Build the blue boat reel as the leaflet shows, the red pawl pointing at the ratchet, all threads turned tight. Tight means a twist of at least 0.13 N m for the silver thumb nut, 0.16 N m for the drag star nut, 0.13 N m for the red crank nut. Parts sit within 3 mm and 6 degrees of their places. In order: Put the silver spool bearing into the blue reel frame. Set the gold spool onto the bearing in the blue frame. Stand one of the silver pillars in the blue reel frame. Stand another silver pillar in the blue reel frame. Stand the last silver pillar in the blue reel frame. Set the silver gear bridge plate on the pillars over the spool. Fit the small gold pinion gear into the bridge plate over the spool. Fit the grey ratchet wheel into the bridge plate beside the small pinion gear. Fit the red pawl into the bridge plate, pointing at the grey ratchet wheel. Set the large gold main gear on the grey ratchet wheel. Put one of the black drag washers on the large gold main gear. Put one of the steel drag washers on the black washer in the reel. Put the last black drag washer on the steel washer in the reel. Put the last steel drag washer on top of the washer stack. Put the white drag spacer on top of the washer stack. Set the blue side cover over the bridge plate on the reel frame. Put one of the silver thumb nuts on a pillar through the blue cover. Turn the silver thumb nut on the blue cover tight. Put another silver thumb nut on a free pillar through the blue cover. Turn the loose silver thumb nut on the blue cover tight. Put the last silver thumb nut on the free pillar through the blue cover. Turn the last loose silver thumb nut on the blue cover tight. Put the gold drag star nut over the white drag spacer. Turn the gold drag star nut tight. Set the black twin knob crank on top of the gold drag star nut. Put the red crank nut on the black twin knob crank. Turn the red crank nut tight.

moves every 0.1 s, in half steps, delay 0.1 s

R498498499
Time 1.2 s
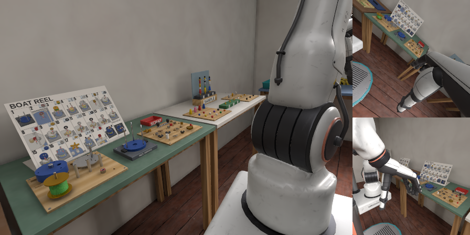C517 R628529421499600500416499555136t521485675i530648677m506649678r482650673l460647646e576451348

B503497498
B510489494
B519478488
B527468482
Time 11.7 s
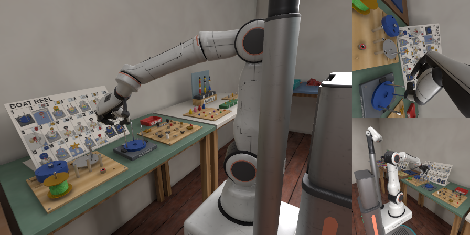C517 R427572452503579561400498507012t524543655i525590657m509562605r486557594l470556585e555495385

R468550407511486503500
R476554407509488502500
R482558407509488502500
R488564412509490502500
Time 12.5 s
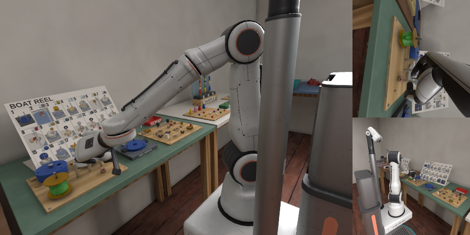C517 R419597419492569572400496493012t524543655i525590657m509562605r486557594l470556585e545495386

hold
R502500501
R502498501500500500500
hold
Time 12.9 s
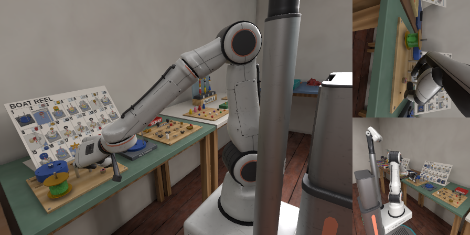C517 R419599419492570571400496493012t524543655i525590657m509562605r486557594l470556585e544495386

hold
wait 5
R503498503
hold
hold
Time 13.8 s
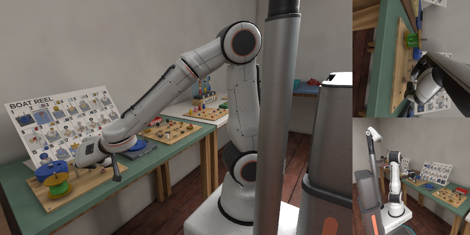C517 R419599419492570571400496493012t524543655i525590657m509562605r486557594l470556585e544495386

R502500501
R504510501
R505520503501498502500
R503526503
R503522503
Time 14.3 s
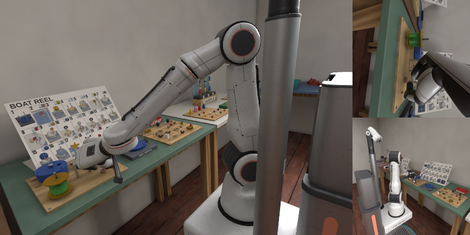C517 R420602420491569571400496492012t524543655i525590657m509562605r486557594l470556585e542495386

R502512501
hold
hold
Rt500504500i500497500
Rt500506500i501495500
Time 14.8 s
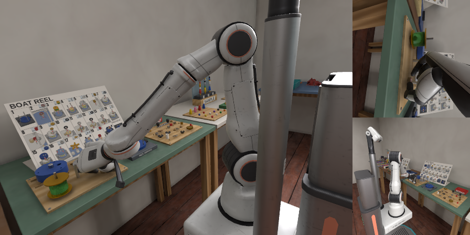C517 R420604420491569571400495492012t524543655i525590657m509562605r486557594l470556585e541495385

Ri501495500
Ri501495500
Rt500502500i500495500
Rt500498500i500499500
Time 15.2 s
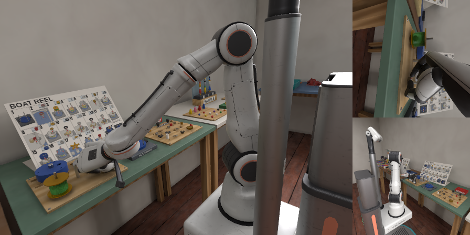C517 R420604420491569571400495492003t524549655i526585657m509561605r486557594l470556585e541495385

Rt500500498i500498498r500500499l500500499
Rt501503498i501495497m500500497r500500496l500500497
Rt501505498i501494498m500500495l501500496
Rt500499501i500501501m500500501r500500502l500500501
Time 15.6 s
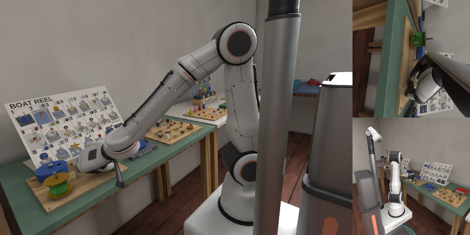C517 R420604420491569571400495492002t525549654i526582656m509561603r486557591l470556583e541495385

Rt500501500i499500500m500500502r500500502l500500502
Rt500502499i500499499m500500499r500501499l500500499
Rt500504499i500496499m500500495r500500496l501501496
Ri500497499r500500496
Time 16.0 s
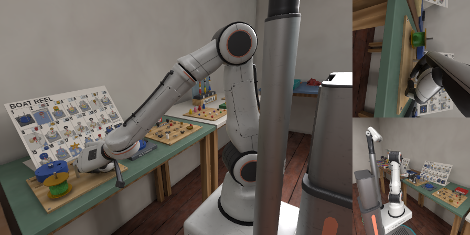C517 R420604420491569571400495492000t525550653i526581656m509561602r486558591l470556582e541495385

Ri500498500m500500496r499500496l501501497
Rt500503500i500498500m500500496r499500496l500501497
Rt500502502i500497502m500500507r500500506l500499505
Rt500503502
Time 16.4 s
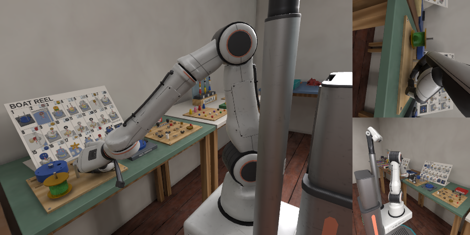C517 R420604420491569571400495492000t525554653i526578655m509561597r486557586l470557578e541495385

Rt499503501i500496501
Rt500497500i500504500
Rt500490501i499510499
Rt500487500i498514499
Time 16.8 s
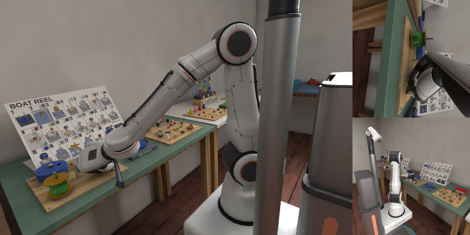C517 R420604420491569571400495492000t524554655i526578657m509561605r486557594l470556584e541495385

Rt500491500
Rt500496499
Ri500501500
hold
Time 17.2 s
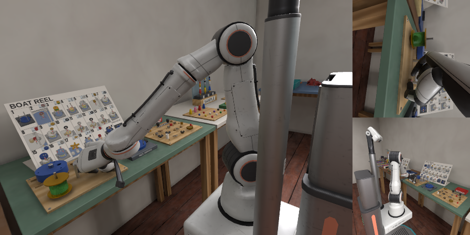C517 R420604420491569571400495492012t524543654i525590656m509561605r486557594l470556584e541495385

hold
R502496501
R502482501
R502468501
R502464499
R502468499
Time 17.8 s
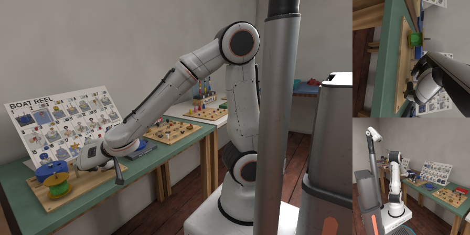C517 R420600420491569571400495492012t524543654i525590656m509561605r486557594l470556584e544495386

R501480502
R501492502
hold
hold
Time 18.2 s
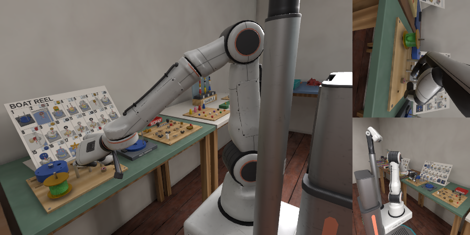C517 R420597420491569571400496492012t524543654i525590656m509561605r486557594l470556584e546495386

R501514510
R499528517
R498534515
R499528504
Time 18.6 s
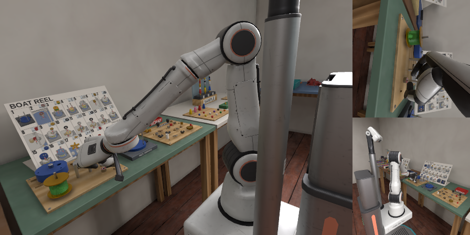C517 R419602422491569571400496492012t524543654i525590656m509561605r486557594l470556584e542495386

R502518501
hold
hold
Rt500503500i500497500
Rt500506500i500495500
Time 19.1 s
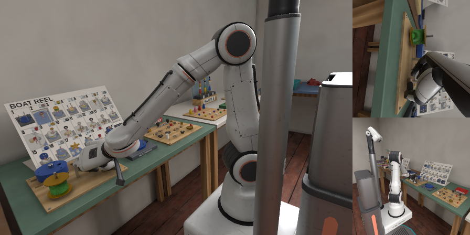C517 R419604422491569571400495492011t524543654i525590656m509561605r486557594l470556584e541495386

Rt500505500
Ri501495500
Rt500502500i501495500
Rt500502500i501495500
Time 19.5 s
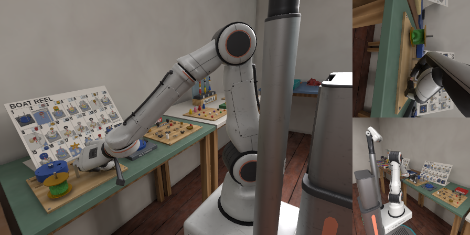C517 R419604422491569571400495492003t524549654i525584657m509561605r486557594l470556584e541495386

Rt500499500i500499500
Rt500501498i500498498m500500498r500500498l500500499
Rt501502498i500498498m500500496r500500496l500500496
Rt501504499i501495498m500499495r500500496l501500496
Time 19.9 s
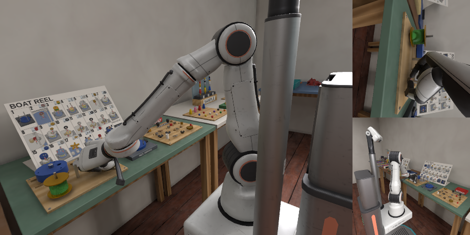C517 R419604422491569571400495492001t524549654i526582656m509561604r486557593l470556584e541495386

Rt500503500i500497499m500500495r500500496l501501496
Rm500500496r500500496l501501497
Rt500503499i500497499m500501497r499501496l500501497
Rm500501497
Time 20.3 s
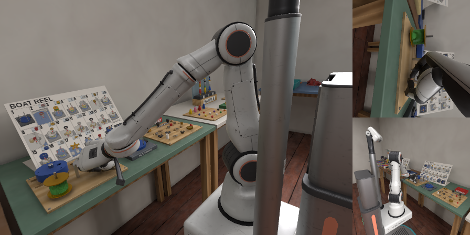C517 R419604422491569571400495492000t524550654i526581656m509561598r486557587l470557579e541495386

Rt501504499i501496499m500501497r499502498l500501498
Rm500501497r500502498
Rt501505498i501495498m500501497r500501497l500501498
Rt501506498i501494498m500501496r500501497l500501497
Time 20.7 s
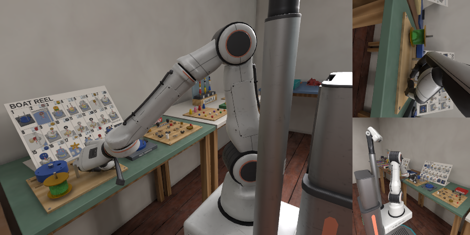C517 R419604422491569571400495492000t524550654i526580656m509563594r486559584l469558576e541495386

Rt500505498r500501497
Ri500497499m500500497r500501497l500501498
Rt500503500m500500498r500501498
Rt499497502i499503502m500499502r500500502l501499502
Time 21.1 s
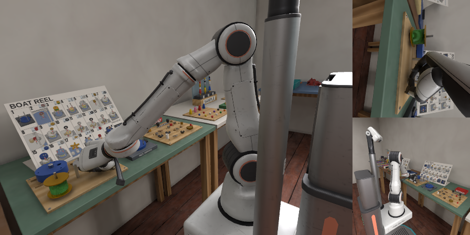C517 R419604422491569571400495492000t525556652i527575654m510563590r486560580l469559573e541495386

Rt500502502i500499502m499498516r500497514l502496512
Rt500495502i499507502m499499511r500497509l501497508
Rt500490501i498512501m500500506r500499504
Rt500488501i498513500m500500503r500500503l500500503
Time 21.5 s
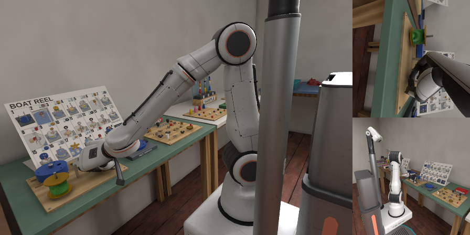C517 R419604422491569571400495492000t525551655i526582657m509562601r486557590l469556582e541495386

Rt500492500m500500503r500500503l500500502
Rm500500503l501500502
Rr500500501
hold
hold
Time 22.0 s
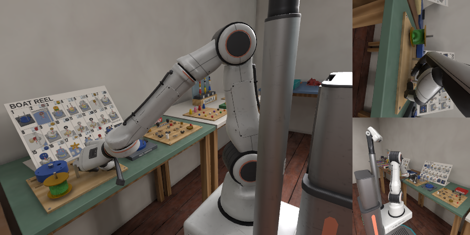C517 R419604422491569571400495492011t524543655i525590657m509561605r486557594l470556584e541495386

R502494501
R502480501
R502466499
R500464500
R500470500
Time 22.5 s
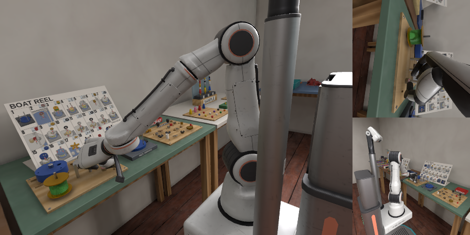C517 R419599422491569571400495492011t524543655i525590657m509561605r486557594l470556584e544495386

R501482502
hold
R502500501
hold
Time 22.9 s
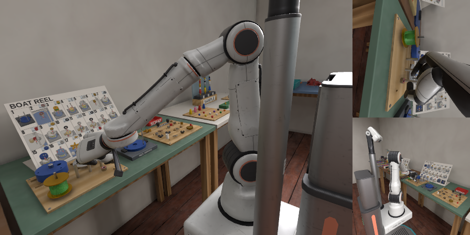C517 R419597422491569571400495492011t524543655i525590657m509561605r486557594l470556584e545495386

hold
R502484501
R502470501500496500500
R502470506500488500500
R503482510500480500500
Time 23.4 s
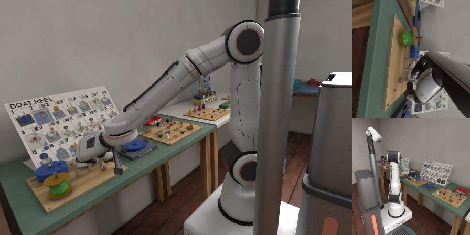C517 R419593422489569571401496489011t524543655i525590657m509561605r486557594l470556584e549495386

R503498511498478501500
R505510509498482501500
R504524505500490500500
R502528501
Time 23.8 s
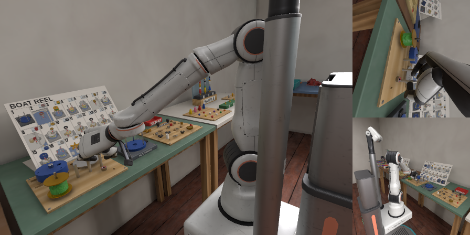C517 R419594424480570569403496475011t524543655i525590657m509561605r486557594l470556584e552495386

R502520499
hold
hold
hold
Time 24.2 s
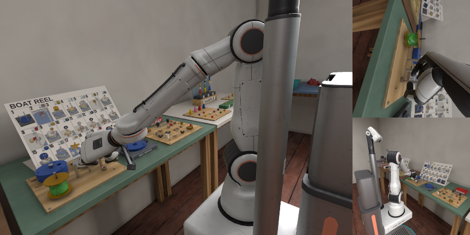C517 R419597424479569569403496475011t524543655i525590657m509561605r486557594l470556584e551495386

R501514502498500501500
R501530504
R501536504
R502530501
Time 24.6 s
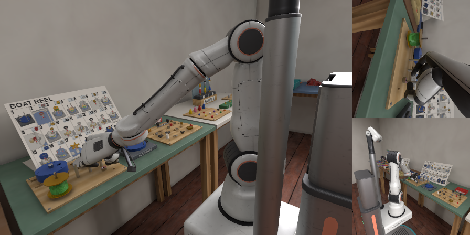C517 R419601424479570568403495475011t524543655i525590657m509561605r486557594l470556584e547495386

R502516499
hold
hold
Rt500504500i501497500
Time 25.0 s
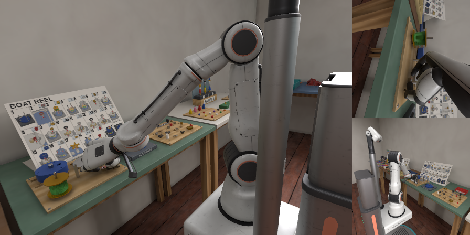C517 R419605424479570568403495475011t524543655i525590657m509561605r486557594l470556584e546495386

Rt500506500i501495500
Ri501495500
Ri500495500
Rt500502500i500495500
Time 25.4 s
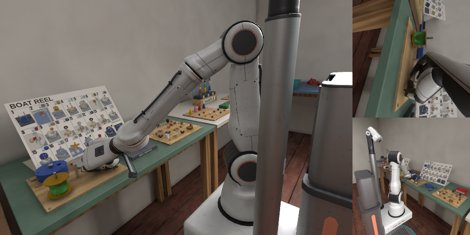C517 R419604424479570568403495475003t525549655i526585657m509561605r486557594l470556584e546495386

Rt500498499i500499499
R502500501t500501498i500497498m500500499r500500498l500500499
Rt501504497i501496497m500500495r500500496l500500496
Rt501506498i501493498r500500496l501500496
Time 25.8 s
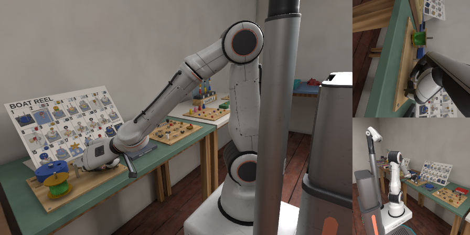C517 R419605424479570568403495475004t524548654i525584656m509561603r486557592l470556583e546495386

Rm500500495r500500496l501501496
Rm500500495r500500496l501501496
Ri501494497r500500496
Rm500500496r500501496l500501497
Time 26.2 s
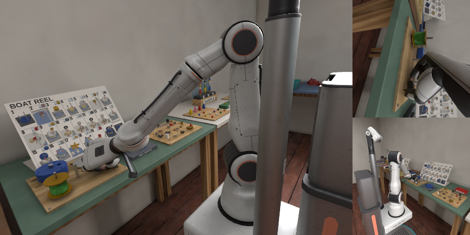C517 R419604424479570568403495475004t525547655i525583657m509562596r486557586l470557578e546495386

R502498501m500500496r499501496l500501497
R502484501
R501468502m500501496r499501497l500501497
R501444502t500507497i501494497r500501497
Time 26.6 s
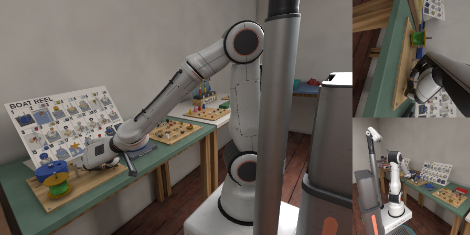C517 R419601424479570568403495475000t525552653i526578655m509562592r486558582l469558574e548495386

R502426506500504500500t500503499m500502498r500502498l500501498
R508412520500510500500t499498502i499501502m499499515r500499513l501497511
R510442520t500501503i500499503
Rt499502502
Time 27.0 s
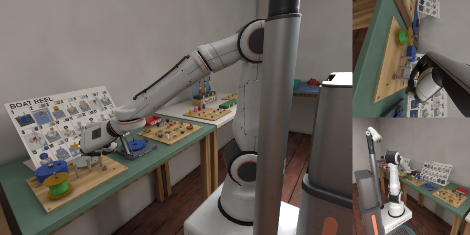C517 R420586427482570569402495479000t525553654i526578656m509561602r486557591l470556582e557495386

Rt500505501i501496501l500500503
R500500500500500500500t499500500i500502500m500501501
R502504499t500493500i499508500
R499514498t500488500i498513499
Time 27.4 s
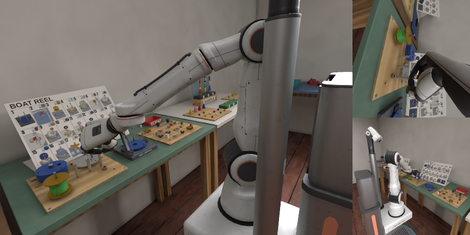C517 R420587427482570569402496479000t524554655i527579657m509562605r486557594l470556585e557495386

R498522494
R498522494
R499520496
R499522496
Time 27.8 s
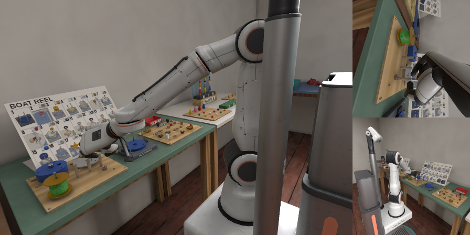C517 R420592426482570569402496479010t524544655i525589656m509562605r486557594l470556585e553495386

R499522496
R499520496
R499520498500498500500
R500522500
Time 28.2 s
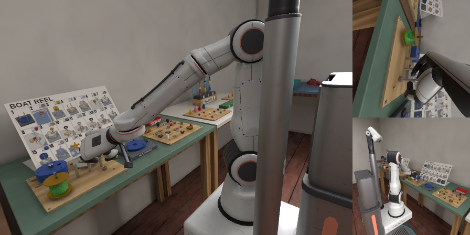C517 R419597425482570569402496479010t524544655i525589656m509562605r486557594l470556585e550495386

R502514501
hold
hold
hold
hold
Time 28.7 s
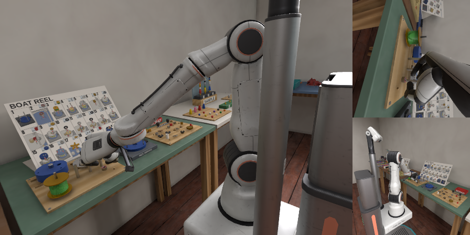C517 R419599425481570569402496478010t524544655i525589656m509562605r486557594l470556585e549495386

R500512500t500499500
R500522500
R502524499
R502516501
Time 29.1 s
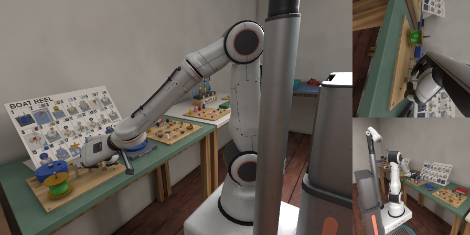C517 R419602425482570569402496478011t524543655i525589656m509562605r486557594l470556585e546495386

R502514501
R501510502
R502506499
R502500501
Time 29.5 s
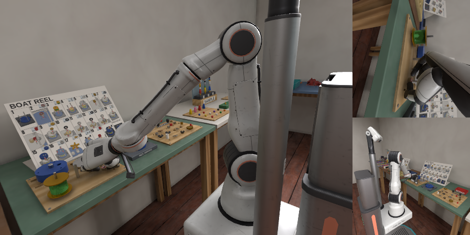C517 R419605425482570569402496478011t524543655i525589656m509562605r486557594l470556585e544495387

hold
Rt500504499i500497500
Rt500506499i500495500
Rt500505500
Rt500503500i500495500
